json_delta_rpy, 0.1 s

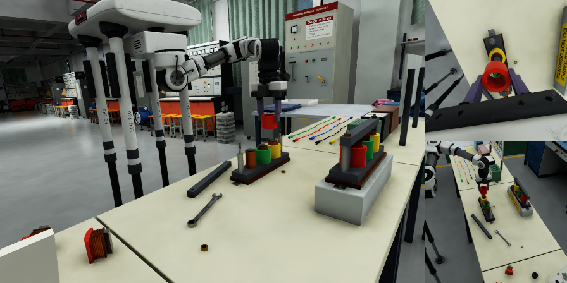R 626 112 172, 0 0 -100, 100 1 0, 53. Base. Camera 1083 -609 312, -70 67 -25, 71 70 -7

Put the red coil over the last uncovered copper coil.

{"arm": {"position": {"x": 0.9, "y": -22.6, "z": -0.8}, "grip": 0.39}}
